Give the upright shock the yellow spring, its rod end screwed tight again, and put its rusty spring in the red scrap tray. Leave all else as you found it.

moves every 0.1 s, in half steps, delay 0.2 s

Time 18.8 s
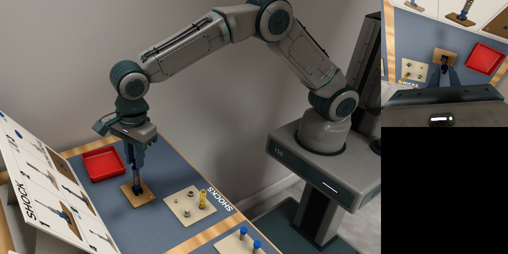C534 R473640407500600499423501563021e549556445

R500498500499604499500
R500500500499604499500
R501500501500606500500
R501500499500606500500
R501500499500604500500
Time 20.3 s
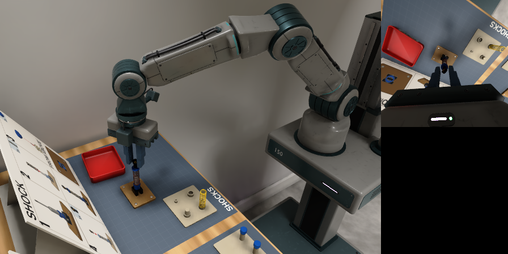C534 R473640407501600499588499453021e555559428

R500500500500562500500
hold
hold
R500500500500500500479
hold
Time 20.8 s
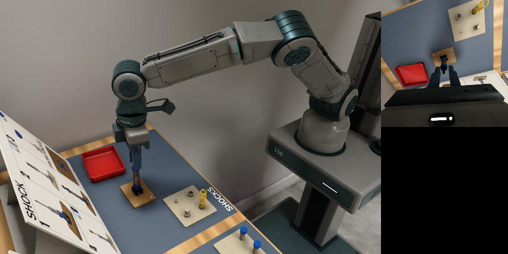C534 R474640407501600499540498409021e557561423

hold
R501500499500498500500
R501500499500492500500
R501500499500456500500
R501500499501416499500
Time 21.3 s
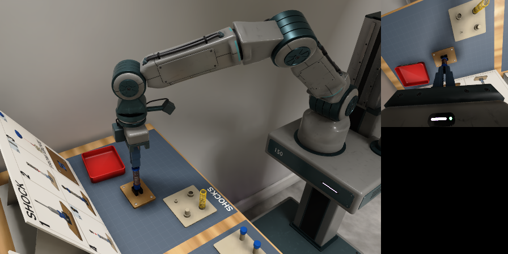C534 R473640407500600499540499409005e557561423

R501500499501398499500
R501500499499394499500
R501500499499394499500
R500500500500394500500
R500500500500394500500
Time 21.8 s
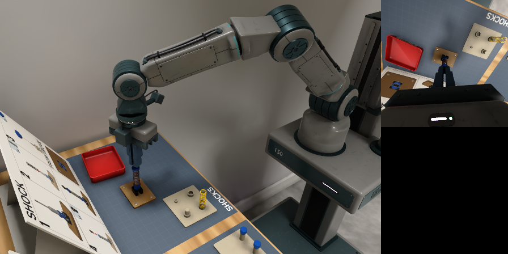C534 R473640407500600499590499457005e556559428

R500500500500396500500
R501500499501396499500
R501500499501394499500
R501500499499394499500
R501500499499396499500
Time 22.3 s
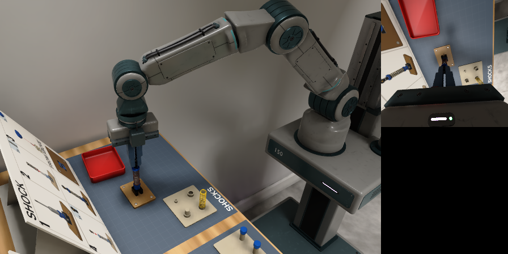C534 R473640407500600499586500551005e553557434

R500500500500396500500
R500500500500396500500
R500500500500396500500
R500502500500394500500
R500502500500394500500
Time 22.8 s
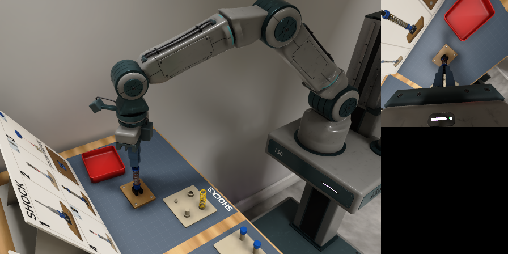C534 R473640407500600499505501600005e551556440

R500502500500396500500
R500502500500396500500
R500502500500396500500
R500502500500396500500
R500502500500396500500
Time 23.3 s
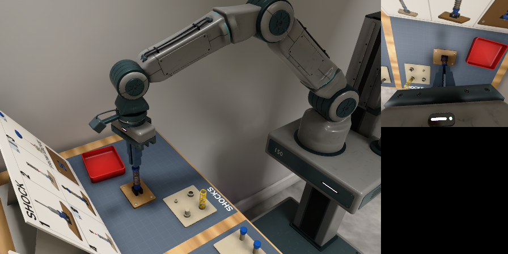C534 R473639407500600499420501560005e548557446

R500502500500394500500
R500502500500394500500
R500502500500396500500
R500502500500396500500
R499502501500396500500
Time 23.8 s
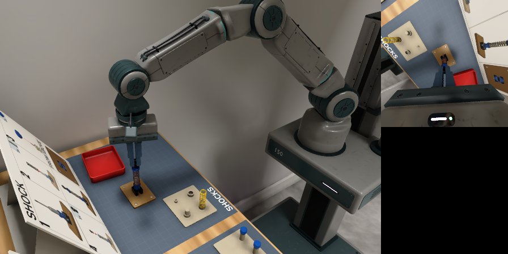C534 R474639407501600499406500466005e545558452

R499502501500396500500
R499502501500396500500
R499502501500394500500e484512527
R499502501500394500500
R499504501500402500516
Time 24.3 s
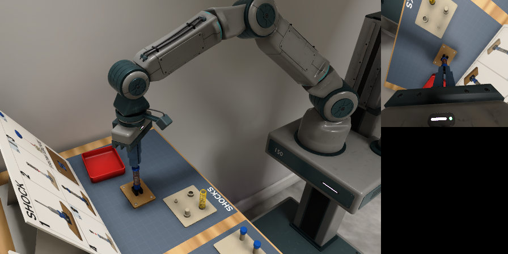C534 R474639407501600499475500403005e542560457

R499504501500440500500
hold
hold
R501498499499500501500
hold
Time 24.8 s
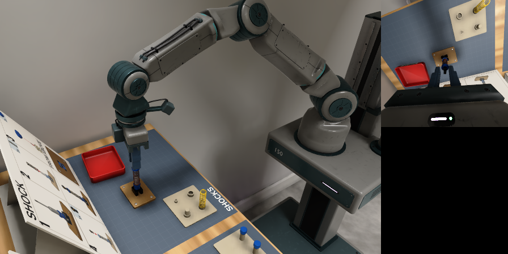C534 R473640407501600500541499409021e540562462

R500500500500500500500
hold
hold
R500498500500544500500
R500498500500588500500
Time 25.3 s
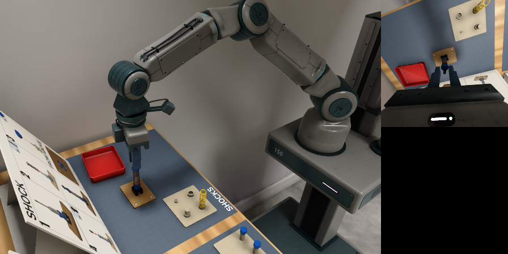C534 R473640407500600499541499409021e540562462

R501498499500604500500
R500500500500604500500
R500500500500604500500
R500500500500604500500
R501498501500604500500
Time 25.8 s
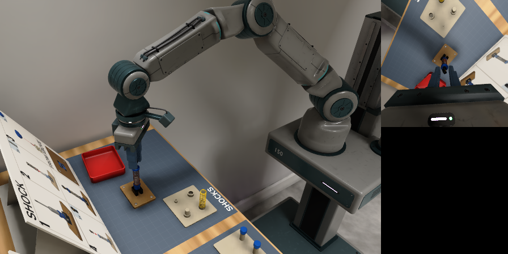C534 R474640407501600499471499404021e542560458

R500500500500604500500
R500500500500604500500
R500498500500606500500
R500498500500606500500
R501500499500604500500
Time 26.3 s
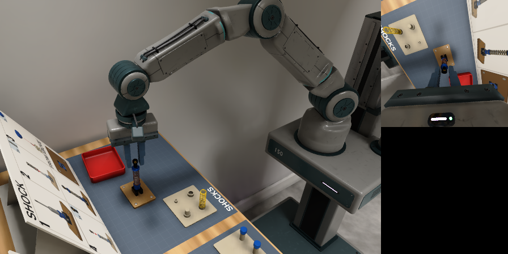C534 R473640407500600499405500470021e545558452

R501500499500604500500
R500500500500604500500
R500500500500604500500
R500500500500604500500
R500498500500606500500
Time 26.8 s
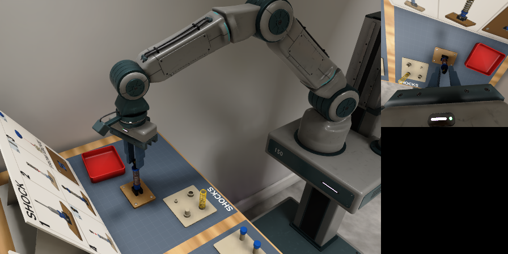C534 R474640407500600499422501563021e549556445

R500498500500606500500
R500500500500604500500
R500500500500604500500
R500500500500604500500
R501500499500604500500
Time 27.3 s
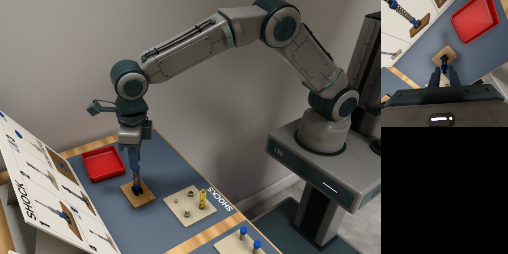C534 R473639407500600499509501600021e551556439

R501500499500604500500
R501500501500604500500
R501500501500606500500
R500500500499606501500
R499500499499604501500
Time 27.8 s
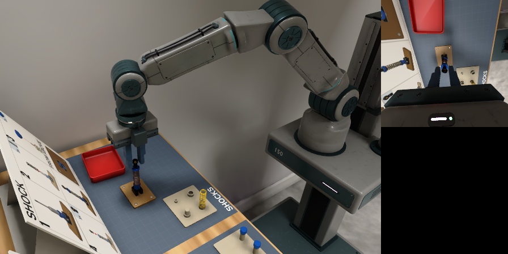C534 R473639407501600499588500548021e554557433

R500500500500604500500
R500500500500604500500
R501500499500604500500
R501500499500604500500
R500500500500598500500
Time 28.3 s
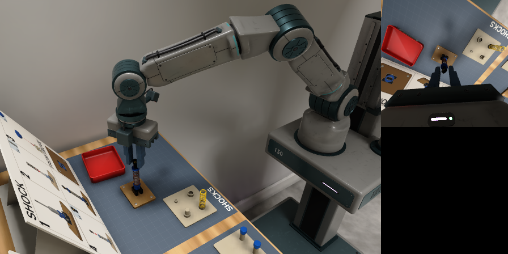C534 R473640407500600499589499454021e556559427

R500500500500562500500
hold
hold
R499500501500500500479
hold
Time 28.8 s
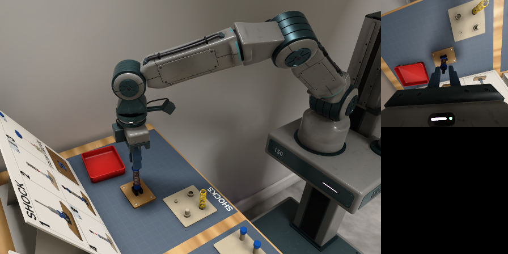C534 R473640407500600499541499409021e557561422

R501500501
hold
R501500499501492499500
R501500499501456499500
R501500499500418500500
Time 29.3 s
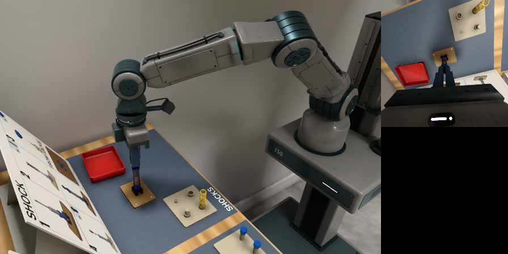C534 R473640407500600499541499409005e557561423

R501500499500398500500
R501500499500394500500
R501500499499394499500
R500500500499396499500
R500500500500396500500
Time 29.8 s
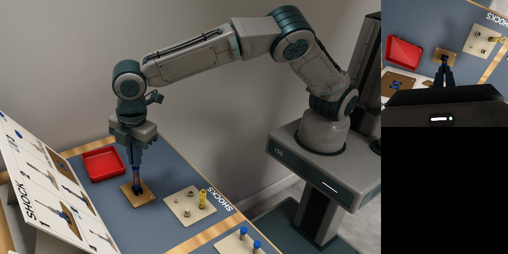C534 R473640407500600499590500457005e556559427

R500500500500396500500
R500500500501396499500
R500500500500396500500
R500500500500394500500
R500500500500394500500
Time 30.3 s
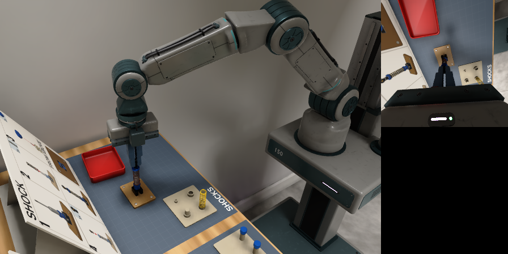C534 R473639407500600499586500551005e554557433

R500500500500396500500e487498530
R500500500500396500500
R499500499500396500500
R499502499500396500500
R499502499500394500500
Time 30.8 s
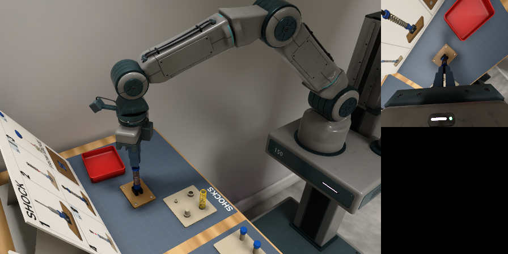C534 R474639407500600499505501600005e551556440

R499502499500394500500
R499502499500396500500
R499502499500396500500
R499502499500396500500
R500502500500396500500
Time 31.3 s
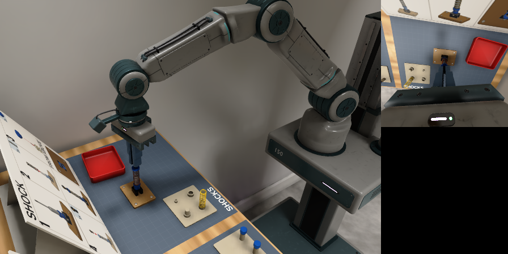C534 R474639407501600499420501560005e548557446

R500502500500394500500
R500502500500394500500
R500502500500396500500
R500502500500396500500
R500502500500396500500
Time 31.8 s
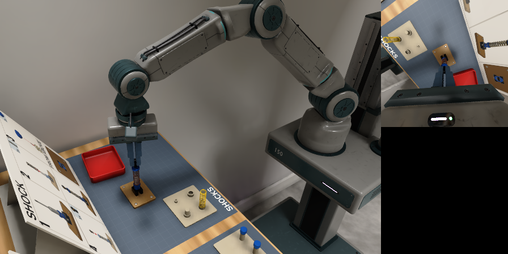C534 R474639407501600499406500466005e545558452

R500502500500396500500
R500502500499396499500
R500502500499396499500
R500504500500394500500
R500504500500402500516
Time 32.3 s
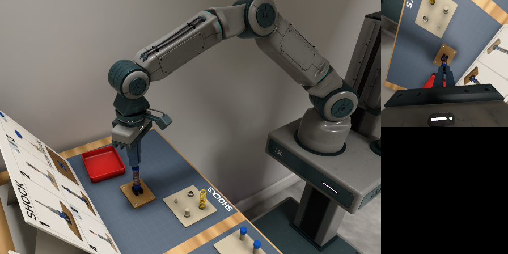C534 R474639407501600499475500403005e542560458

R500504500500440500500
R499500501499478499500
hold
R500500500
hold
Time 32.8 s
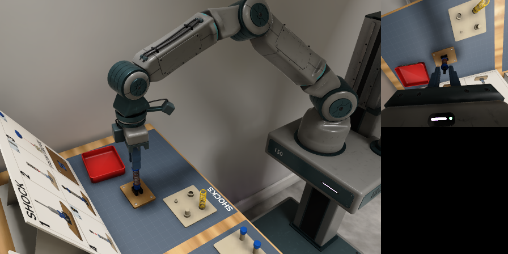C534 R473639407501600499541499409021e540562461

hold
hold
R500500500500544500500
R500500500501588501500
R501498499501604501500
R501498499500604500500e510490484
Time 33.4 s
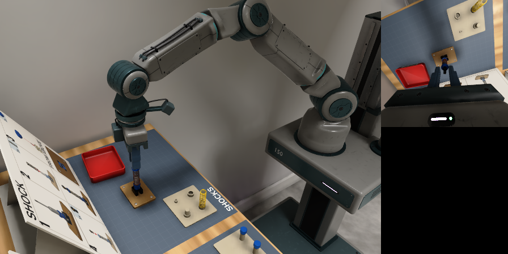C534 R473640407501600499529499404021e540562461

R500500500500604500500
R499500501500604500500
R500498500500604500500
R500498500500606500500
R500500500500606500500
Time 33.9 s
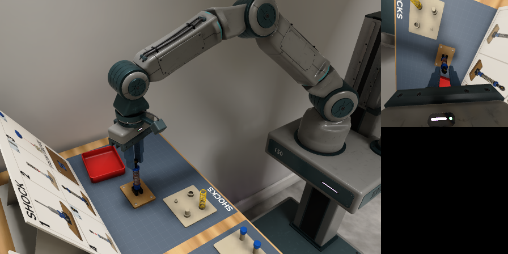C534 R473640407501600499437500422021e543559456

R500500500500604500500
R501500501500604500500
R500500500500604500500
R500500500500604500500
R500498500500604500500
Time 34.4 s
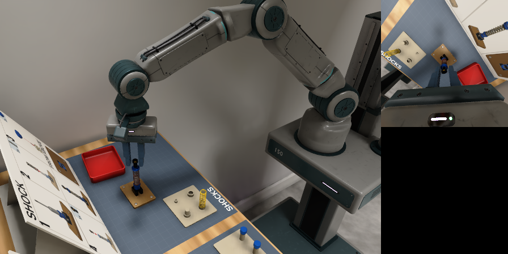C534 R473639407500600499400500509021e547557450

R500498500500606500500
R501500499500606500500
R501500499500604500500
R500500500500604500500
R500498500500604500500
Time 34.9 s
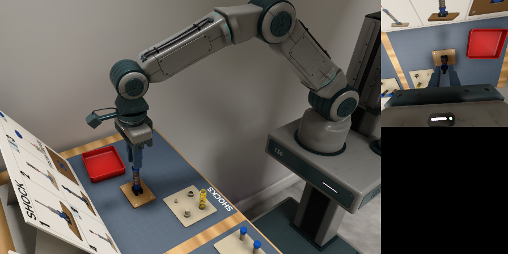C534 R473639407500600499453501588021e550556443

R500500500500604500500
R500500500500604500500
R500500500500604500500
R501500501500606500500
R501500501500606500500
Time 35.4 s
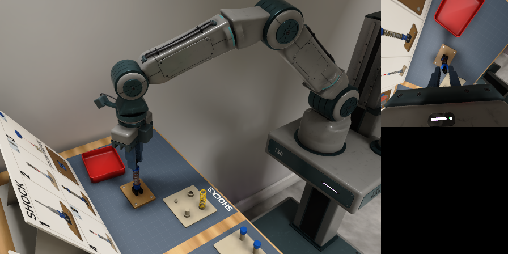C534 R473639407500600499546501589021e552557437

R500500500500604500500
R500500500500604500500
R500500500500604500500
R500500500500604500500
R500500500500604500500
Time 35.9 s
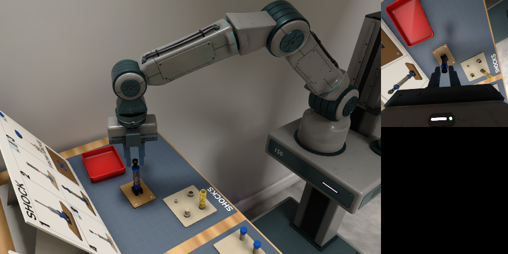C534 R473639407501600499599499510021e554558431

R501500499500604500500
R501500499501606501500
R500500500501598501500
R500500500500560500500
R501500501500522500500
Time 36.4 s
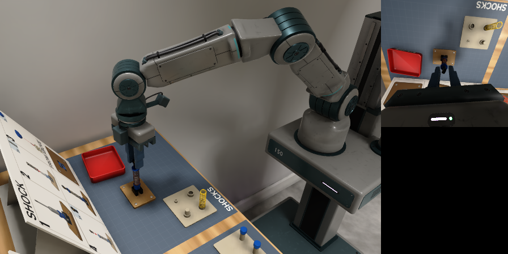C534 R473639407501600499564499423021e557560424

hold
R500498500500500500479
hold
hold
hold
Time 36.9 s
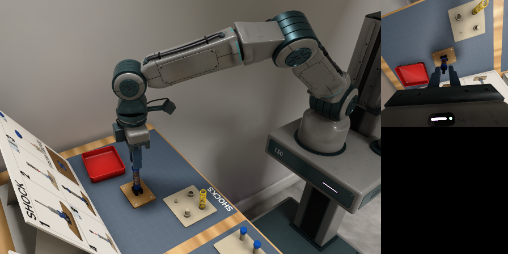C534 R474639407500600499540499409013e557561423

R501500499500492500500
R501500499500456500500
R501502499500416500500
R501502499500398500500
R501502499499396499500
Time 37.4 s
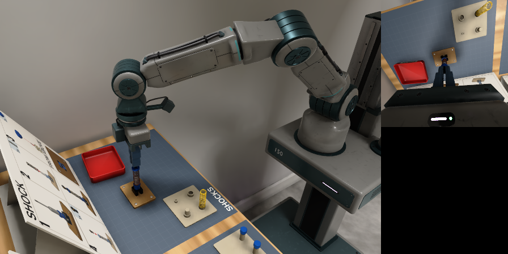C534 R473639407500600499552499415005e557560423

R501502499499394499500
R500502500500394500500
R500502500500394500500
R500502500501396499500
R501502499501396499500
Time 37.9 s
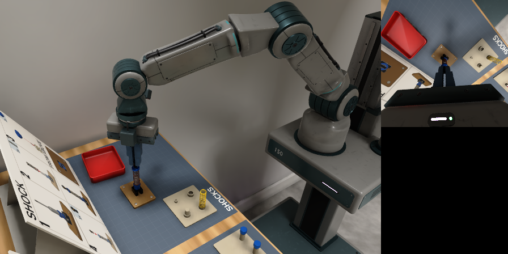C534 R473639407500600499600500495005e555558430

R501502499500394500500
R501502499500394500500
R500502500500396500500
R500502500500396500500
R500502500501396499500
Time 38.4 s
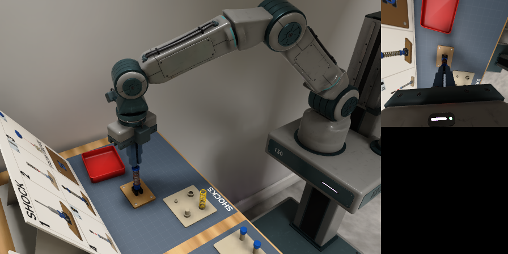C534 R473639407500600499560501580005e553556436

R500502500501396499500
R500502500499394499500
R500502500499394499500
R500502500500396500500
R500502500500396500500
